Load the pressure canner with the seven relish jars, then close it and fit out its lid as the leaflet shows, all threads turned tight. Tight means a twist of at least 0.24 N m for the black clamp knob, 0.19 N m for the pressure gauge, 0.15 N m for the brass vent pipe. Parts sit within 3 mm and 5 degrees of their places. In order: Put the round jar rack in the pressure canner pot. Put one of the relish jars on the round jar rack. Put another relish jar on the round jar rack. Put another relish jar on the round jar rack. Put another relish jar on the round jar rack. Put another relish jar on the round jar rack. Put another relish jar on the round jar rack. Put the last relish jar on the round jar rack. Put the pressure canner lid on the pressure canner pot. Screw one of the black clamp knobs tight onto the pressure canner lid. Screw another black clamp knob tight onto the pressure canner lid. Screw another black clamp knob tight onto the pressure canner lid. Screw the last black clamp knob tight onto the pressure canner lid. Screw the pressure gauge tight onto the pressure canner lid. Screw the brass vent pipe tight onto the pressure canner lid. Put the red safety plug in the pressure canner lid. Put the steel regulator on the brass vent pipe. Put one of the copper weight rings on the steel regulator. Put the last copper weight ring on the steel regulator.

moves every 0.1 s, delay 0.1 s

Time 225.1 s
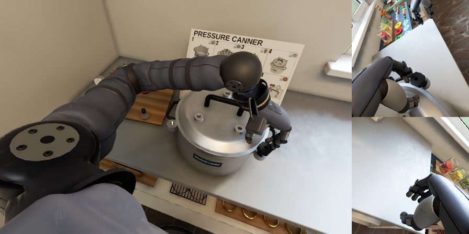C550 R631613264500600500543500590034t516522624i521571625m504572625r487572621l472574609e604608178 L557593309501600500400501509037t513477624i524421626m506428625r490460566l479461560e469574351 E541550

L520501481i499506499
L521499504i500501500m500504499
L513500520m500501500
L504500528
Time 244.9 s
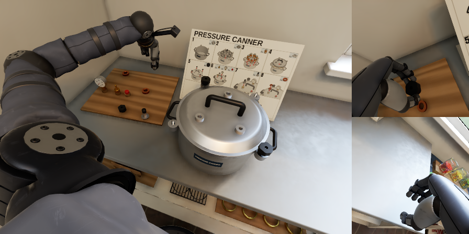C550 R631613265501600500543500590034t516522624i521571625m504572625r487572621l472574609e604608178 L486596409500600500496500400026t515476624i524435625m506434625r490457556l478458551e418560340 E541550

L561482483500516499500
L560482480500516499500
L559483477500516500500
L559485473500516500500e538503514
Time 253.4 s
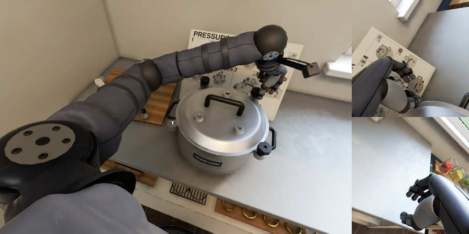C550 R631613265500600500543500590034t516522624i521571625m504572625r487572621l472574609e603609178 L577592360500600500422500438037t519480624i524428625m506428625r490460566l478461560e480570351 E541550

L477501521t492498500
L474501509t489494500
L479501491t489489499
L498501473t497496500
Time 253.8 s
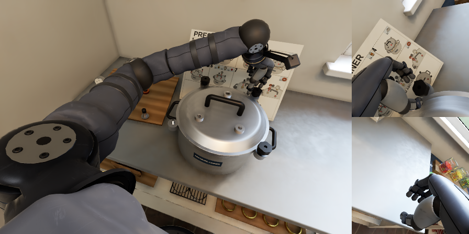C550 R631613265501600500543500590034t516522624i521571625m504572625r487572621l472574609e604609178 L568592364500600500422500437037t515480625i524428625m506428625r490460566l478461560e472571352 E541550

L519499467t500499500
L530500479t503501500i500506499e529497496
L528500499i500506499
L512499517t501501500i500501500
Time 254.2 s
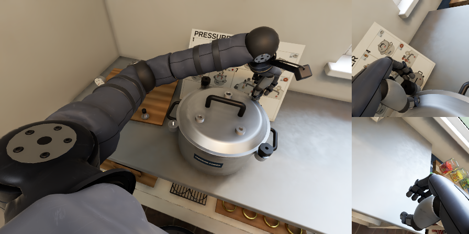C550 R631613265500600500543500590034t516522624i521571625m504572625r487572621l472574609e604608178 L574593356500600500422500437036t514478624i524427625m506425626r490460566l478461560e479572351 E541550

L495500524
L483500524
L477501522t492498500
L474501509t489493499
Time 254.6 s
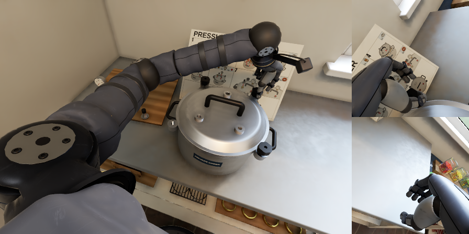C550 R631613265500600500543500590034t516522624i521571625m504572625r487572621l472574609e603609179 L575592363500600499422500438042t526485625i524428625m506428625r490460566l478461560e479571352 E541550

L479501490t491489498
L498501472t498497499
L519499467t501500500
L530500479
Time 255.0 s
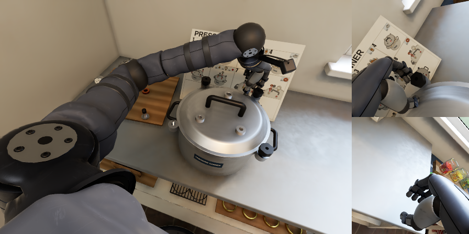C550 R631613264501600500543500590034t516522624i521571625m504572625r487572621l472574609e604608177 L569592359501600500423501437039t513477624i524420626m506426626r490460566l478461560e476572350 E541550

L528500499i500506500e525494497
L512499517i500501500
L495500524
L483500524
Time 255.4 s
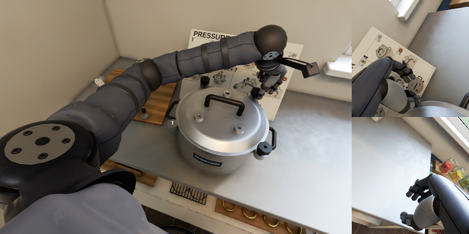C550 R630613265500600500543500590034t516522624i521571625m504572625r487572621l472574609e603609179 L577592359500600500422500437035t515479624i524428626m506428625r490460566l478461560e481570351 E541550

L479501523t493497500
L484501518
L494501510t491489499
Lt498496500
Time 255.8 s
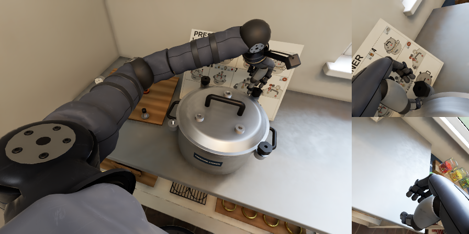C550 R631613265501600500543500590034t516522624i521571625m504572625r487572621l472574609e604608178 L571592367500600500422500437037t515480625i524428625m506428625r490460566l478461560e475570352 E541550

Lt501500500
hold
hold
L490501491
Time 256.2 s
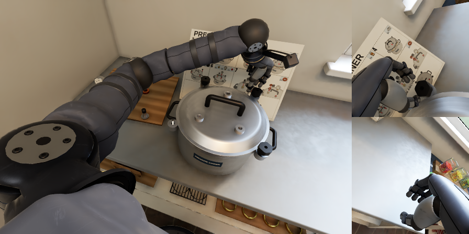C550 R631613265500600500543500590034t516522624i521571625m504572625r487572621l472574609e604608179 L571592367500600500422500437035t515478625i524428625m506428625r490460566l478461560e475570352 E541550

L484501480
L498500470
L518499468
L530500481i500508499
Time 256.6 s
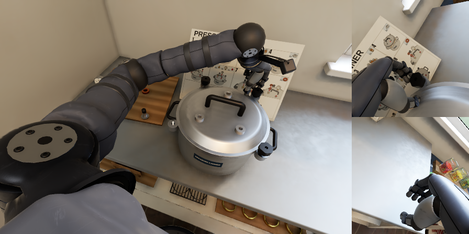C550 R631613264501600500543500590034t516522624i521571625m504572625r487572621l472574609e604608178 L569592359501600501423501437040t515478624i524420626m506425626r490460566l478461560e476572351 E541550

L528500499i500506499
L512499517i500501500
L494500524e492495503
L483500525
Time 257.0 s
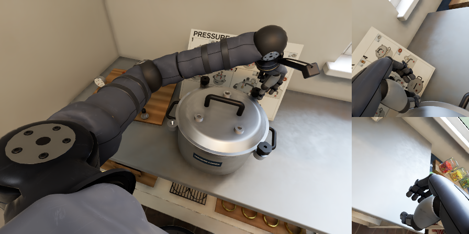C550 R630613265500600500543500590034t516522624i521571625m504572625r487572621l472574609e603609179 L577592359500600500422500437035t515479624i524429625m506428625r490460566l478461560e481571351 E541550

L477500522t493498500
L475501508t489492499
L480501489t491489498
L499501472t498497499
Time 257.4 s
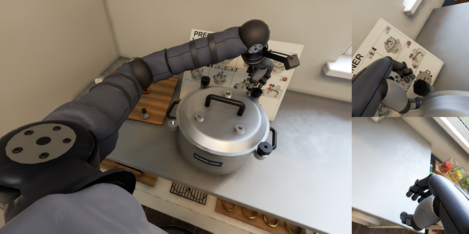C550 R631613265501600500543500590034t516522624i521571625m504572625r487572621l472574609e604609178 L569592365500600500422500437038t516481625i524428625m506428625r490460566l478461560e474571352 E541550

L518499467t501500500
L530500479
L528500499i500506499
L512499518i500501499
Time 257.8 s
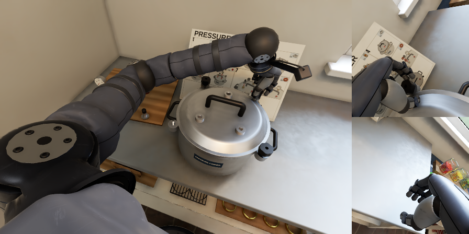C550 R631613265500600500543500590034t516522624i521571625m504572625r487572621l472574609e604608178 L574593355500600500422500437036t514478624i524427626m506425626r490460566l478461560e479572350 E541550

L494500525t500501500
L483500524i500499500e482495505
L477501521t492498500e477497505
L474501509t489493500
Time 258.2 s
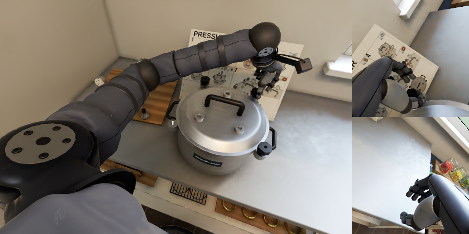C550 R631613265500600500543500590034t516522624i521571625m504572625r487572621l472574609e604609179 L575592363500600499422500438042t525485625i524428625m506428625r490460566l478461560e479570352 E541550

L479502490t491489499
L499501473t498497500
L519499467t501500500
L530500478t503503500i500506500
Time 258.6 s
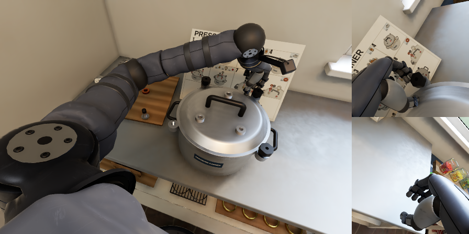C550 R631613264501600500543500590034t516522624i521571625m504572625r487572621l472574609e604608177 L569593359501600500423501437038t513477624i524421626m506426626r490460566l478461560e476572351 E541550

L528500499i500506500
L512499518i500501500
L494500525
L483500524
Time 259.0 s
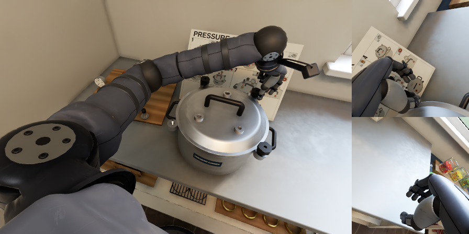C550 R631613265500600500543500590034t516522624i521571625m504572625r487572621l472574609e603609178 L577593360500600500422500438037t518480624i524429625m506428625r490460566l478461560e480571351 E541550

L477501521t492497500
L474501508t489492500
L479502490t490489499e479500503
L499501473t498497500
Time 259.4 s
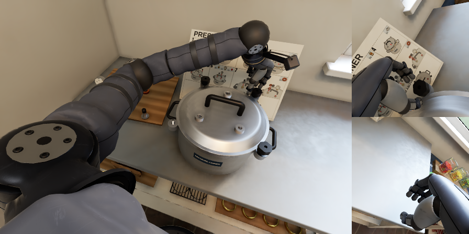C550 R631613265500600500543500590034t516522624i521571625m504572625r487572621l472574609e604609178 L568593364500600500422500437036t515479625i524428625m506428625r490460566l478461560e472571352 E541550

L519499467t501501500
L530500478
L527500499t502502500i500505500
L511499518i500501500
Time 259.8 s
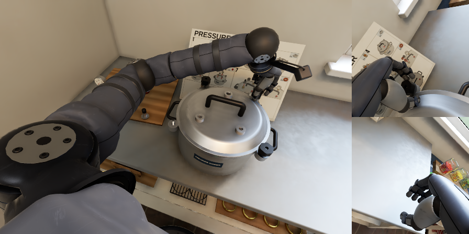C550 R631613265500600500543500590034t516522624i521571625m504572625r487572621l472574609e604608178 L574593355500600500422500437036t514478624i524427625m506426626r490460566l478461560e479571351 E541550

L495500525
L483500524
L477501521t492497500
L475501508t489493499
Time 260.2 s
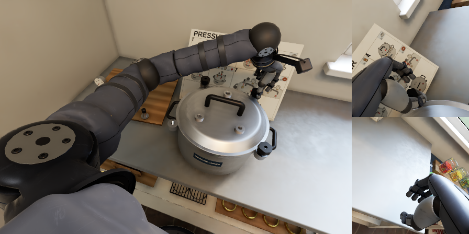C550 R631613265500600500543500590034t516522624i521571625m504572625r487572621l472574609e604609179 L573592364500600500422500437044t526487625i524428625m506428625r490460566l478461560e476571352 E541550

L479501491t489489499
L498501473t498497499
L519499467e521499497
L531500478t503503501
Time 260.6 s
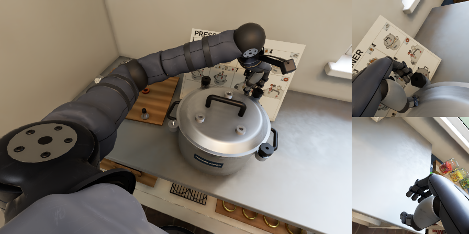C550 R631613264501600500543500590034t516522624i521571625m504572625r487572621l472574609e604608177 L569593359501600500423501437037t513476624i523421626m506427626r490460566l478461560e476571350 E541550

L528499498i500506500
L512499516i500501500
L494500525
L483500525
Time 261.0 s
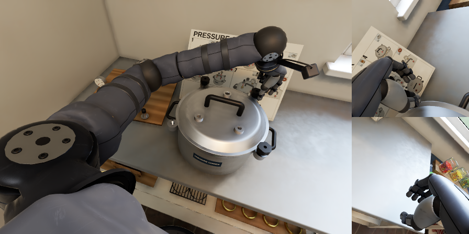C550 R631614265500600500543500590034t516522624i521571625m504572625r487572621l472574609e603609179 L577593359499600500422500437036t515479625i524428626m506428625r490460566l478461560e481571351 E541550

L477501521t492498499
L473501509t485497499
R498499503 L474501493t483496499
L495501476t491495499
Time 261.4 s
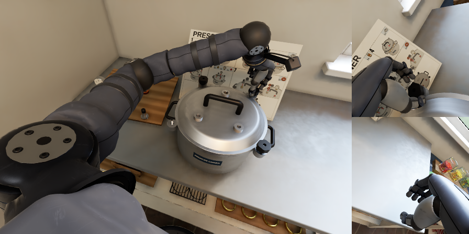C550 R630614265500600500543500590034t516522624i521571625m504572625r487572621l472574609e603609179 L569593365500600500422500437039t519482625i524428625m506428625r490460566l478461560e473571352 E541550

L518500467t499499500e521500497
R502501497 L531501478t502502501i500509499e529497496
L530500495t503502501i500507499
R500500497 L513499515t502501500i500501500
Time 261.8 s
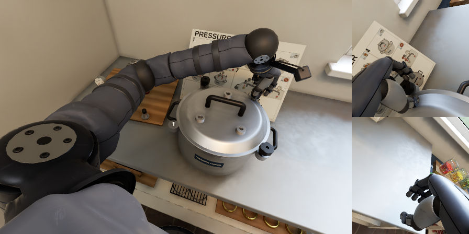C550 R631613265500600500543500590034t516522624i521571625m504572625r487572621l472574609e604609178 L574593355500600500422500437036t513478624i524427625m506425626r490460566l478461560e479571350 E541550

L495500525
R498499503 L482500526
L479500519i500499500
L485500503t489498500
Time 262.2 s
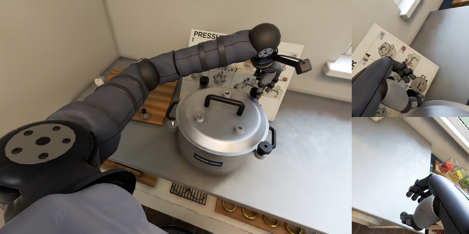C550 R631614265500600500543500590034t516522624i521571625m504572625r487572621l472574609e603609178 L575593363500600499422500438037t526480624i524428625m506428625r490460566l478461560e479571351 E541550

L493501489
L498501487t488494499
L501501492t496498500
L502499497t500499500
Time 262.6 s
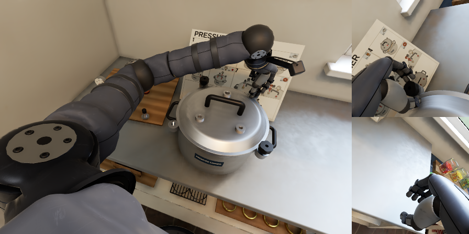C550 R631613265501600500543500590034t516522624i521571625m504572625r487572621l472574609e604609178 L572593360500600500422500437036t514479624i524428625m506428625r490460566l478461560e477571351 E541550

Lt503501500
hold
hold
hold
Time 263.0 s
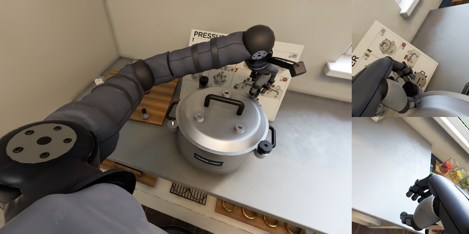C550 R631614265500600500543500590034t516522624i521571625m504572625r487572621l472574609e604609178 L572593360500600500422500437036t514478624i524428625m506428625r490460566l478461560e476572351 E541550

L498500503
L497500506
L497500505
L498500502
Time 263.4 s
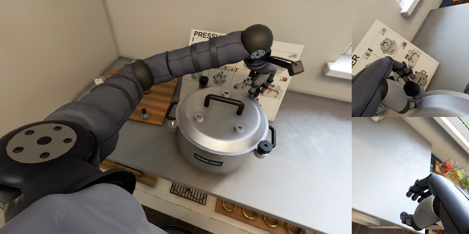C550 R631614265500600500543500590034t516522624i521571625m504572625r487572621l472574609e603609178 L571593361500600500422500437036t515479624i524428625m506428625r490460566l478461560e475571352 E541550

hold
hold
Lt500496500i500504500m500505500
Lt500495500i500505500
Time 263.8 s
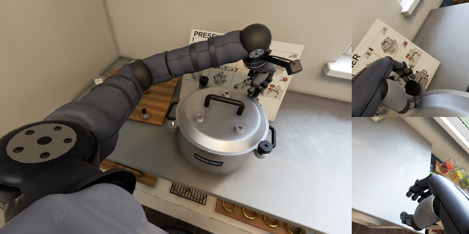C550 R631614265500600500543500590034t516522624i521571625m504572625r487572621l472574609e604609178 L571593362500600500422500437036t515479624i524428625m506428625r490460566l478461560e475572351 E541550

Li500505500m500505500
Lt500501500i500505500m500501500
Li500503500
L500500500t501486497i499506498m500508497r500500498l500499499
Lt503472492i498512496m499514495r500500497l501500497
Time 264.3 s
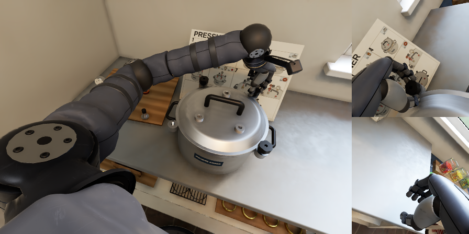C550 R631614265500600500543500590034t516522624i521571625m504572625r487572621l472574609e604609178 L571593362500600500422500437028t515476624i524434626m507432626r490460566l478461560e475571351 E541550

Li498513496m499513495r500500497l501499497
Lt503473491i498513496m499513495r500500497
Lm500514495r500500497l501500497
L500499500500501500500r500500497l500500498
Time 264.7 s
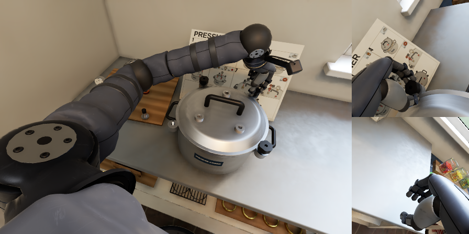C550 R631614265500600500543500590034t516522624i521571625m504572625r487572621l472574609e604609178 L571593362500600500422500437025t515474624i524434625m506433625r490460562l479460556e475572351 E541550

L500499500500504500500t502474491r500500497l500500498
L500500500500508500500r500499497l500500498
L500500500500512500500
L500499500500515500500t501470489i498515495m499515494r500499497l500499498
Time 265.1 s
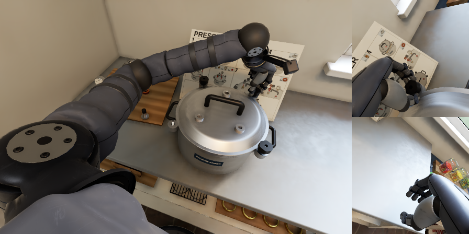C550 R631614265500600500543500590034t516522624i521571625m504572625r487572621l472574609e604609178 L571593362500600500416500446025t517474624i524434625m506434625r490459559l479460553e474572352 E541550

L500499500500517500500t501467487i497517494m499516493
L500500500500517499500t500464484i497519493m500517492r500499498
L500499500500517499500l500499499
L501499500500518500500t497464485r500499499
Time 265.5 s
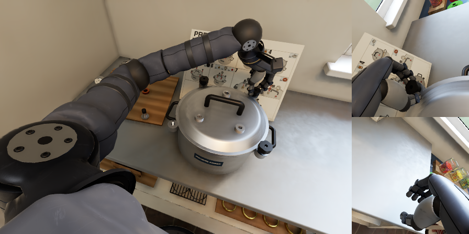C550 R631614265500600500543500590034t516522624i521571625m504572625r487572621l472574609e604609178 L571593362500600500406500465024t520474624i523434625m505435625r490458556l478459552e472572352 E541550

L501499499500517500500t496464485r499499499
L501499499500516500500
L500499499500515500500t493464484e500497501
L500499500500515500500
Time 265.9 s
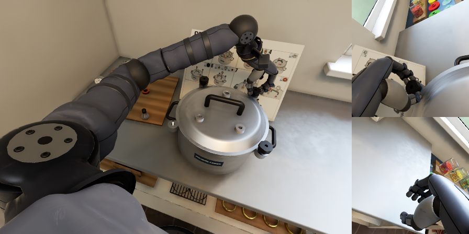C550 R631613265500600500543500590034t516522624i521571625m504572625r487572621l472574609e604609178 L571593362500600500401500490024t521474624i523434625m506435625r489457556l478458551e472571352 E541550

L500500500500513500500
L500499500500511500500t491464484m500515493
L500499500500509500500
L501500500500508500500
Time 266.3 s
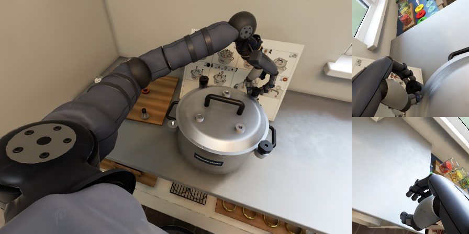C550 R631613265501600500543500590034t516522624i521571625m504572625r487572621l472574609e604608178 L571593362500600500400500504024t522474624i523434625m506435625r489457556l478458551e473570352 E541550

L500499500500506499500t489464484
hold
L500500501500502500500t488464484i498518494
hold
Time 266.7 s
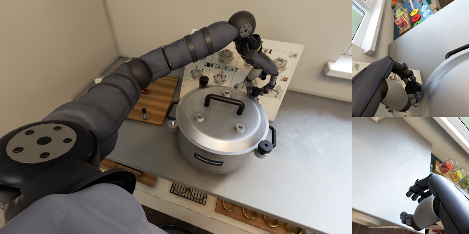C550 R631613265501600500543500590034t516522624i521571625m504572625r487572621l472574609e604609178 L571593362500600500401500510024t521474624i524435625m506435625r489457556l478458551e474571352 E541550

hold
Lt494481494i499508497m500508497
Lt501500500i500499500m500501500
Lt500502500i500498500m500499500
L500500502t499502500i499497500m500497500
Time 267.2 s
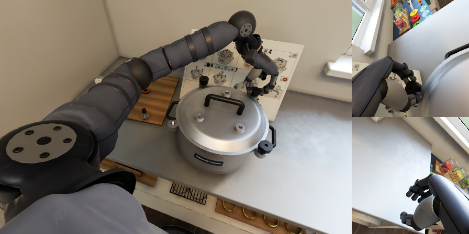C550 R631613265500600500543500590034t516522624i521571625m504572625r487572621l472574609e604609178 L571593362500600500401500511026t522475624i524434625m506434625r489457556l478458551e474571352 E541550

Lt498503500i499496500m500496500
Lt497507500i500492500m500492500r500501502l500500501
Lt495508499i500492500r501503503l500501504
Lt495504500i500495500r500502506l500501503
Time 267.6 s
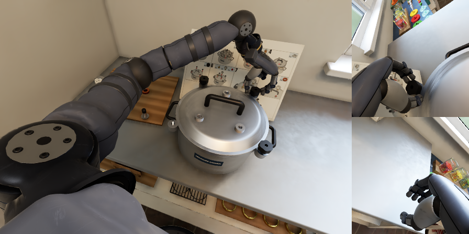C550 R631613265500600500543500590034t516522624i521571625m504572625r487572621l472574609e604609178 L571593362500600500401500511038t520481624i524427625m506427625r490458557l478459552e474570352 E541550

Lm500498500r500501504l501502505
Lt498499500r500500503l501500503
L500496500t499499500r500500502l500500503
L500488500r500500502l500500502
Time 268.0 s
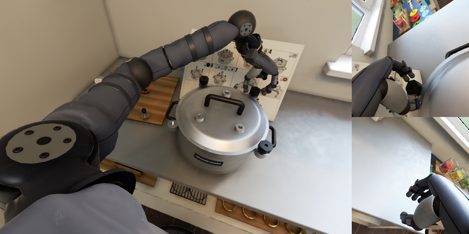C550 R631613265500600500543500590034t516522624i521571625m504572625r487572621l472574609e604609178 L571592362500600500401500511044t515483624i524424625m506424625r490460562l478460557e474570352 E541550

L494479503r500500502
L485472508500502500500r500500502
L476470513500503500500r500500502l501500501
L471472516500504500500r500500502
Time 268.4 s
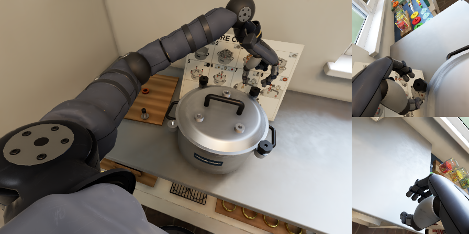C550 R631613265500600500543500590034t516522624i521571625m504572625r487572621l472574609e604609178 L567583365500600500401500513043t515483624i524424625m506424625r490460565l478460559e473567353 E541550

L474479515l501501501
L482485511500502500500
L490491506
L496496503
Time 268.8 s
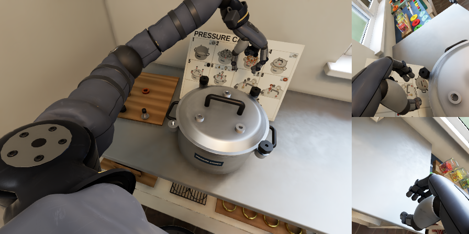C550 R631613265500600500543500590034t516522624i521571625m504572625r487572621l472574609e604609178 L557575370501600500401500516043t515483624i524424625m506424625r490460566l479461560e467563354 E541550

hold
hold
hold
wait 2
R500497499e500497500 L500497499e499494500
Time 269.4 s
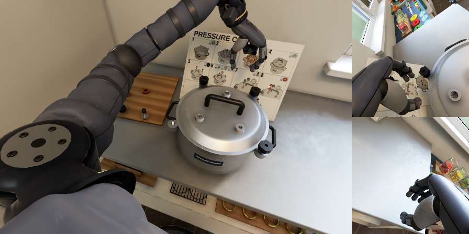C550 R631613265500600500543500590034t516522624i521571625m504572625r487572621l472574609e604608178 L557575370500600500401500516043t515483624i524424625m506424625r490460566l479461560e467562354 E541550

R500491500e500491500 L500492500e499489500
R500485500e500485500 L499485500e500484500
R500480500e500480500 L499480500e501480500
R500476499e501477500 L500476500e501477500
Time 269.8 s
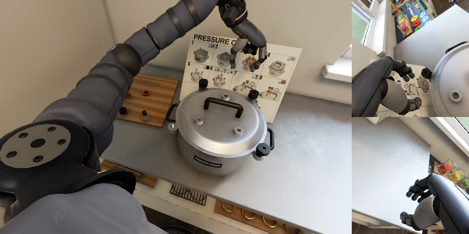C550 R631613265500600500543500590034t516522624i521571625m504572625r487572621l472574609e604609178 L557575370500600500401500516043t515483624i524424625m506424625r490460566l479461560e467563354 E541550

R500473500e502476501 L500473500e502475500
R500474500e502477501 L500474499e502476500
R500477500e501478501 L500476500e501477500
R500479500e500479500 L500479500e501478500
